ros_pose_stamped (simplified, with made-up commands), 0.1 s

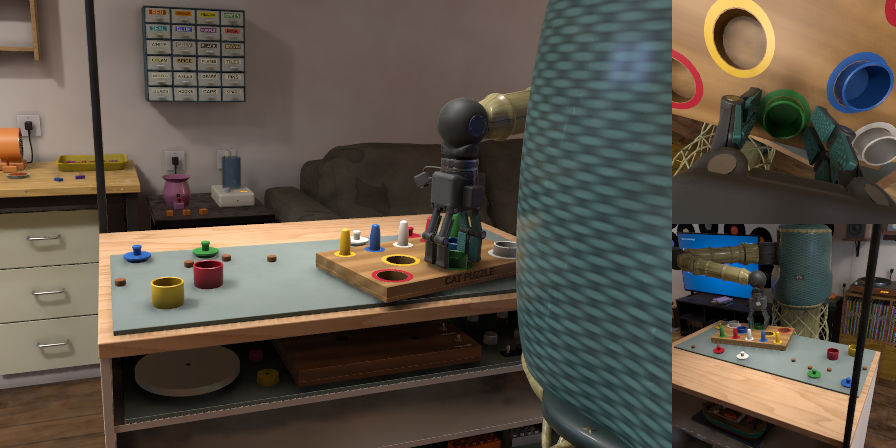R 498 -182 58, 0 0 -100, -6 -100 0, 66. Camera -240 675 380, 76 -61 -24, -62 -79 2
pose: {position: {x: 0.4978, y: -0.1816, z: 0.0578}, orientation: {x: -1.000, y: 0.031, z: -0.001, w: 0.002}}
gripper: {position: 0.0662}

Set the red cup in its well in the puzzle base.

pose: {position: {x: 0.4979, y: -0.1800, z: 0.0752}, orientation: {x: -1.000, y: 0.031, z: -0.001, w: 0.002}}
